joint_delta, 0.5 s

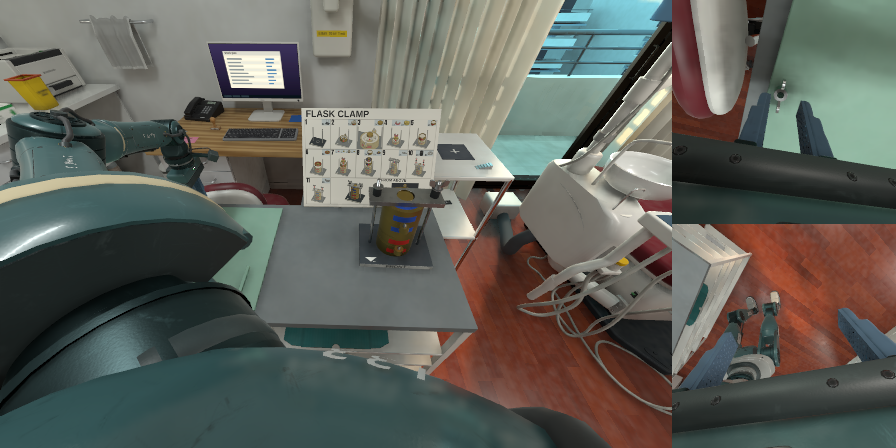R joints -14 135 43 92 -44 105 -149, 373 -303 476, 0 0 -100, 0 -100 0, 110. L joints 72 91 -101 47 -69 69 -93, 242 759 59, 0 -1 -100, -71 -71 0, 30. Torso joints 481. Base. Head 42 45. Camera 90 55 531, 52 47 -71, 67 -74 0

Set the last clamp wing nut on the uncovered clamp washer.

R501500500501500500500500 L466470476464548468479500 B500500500
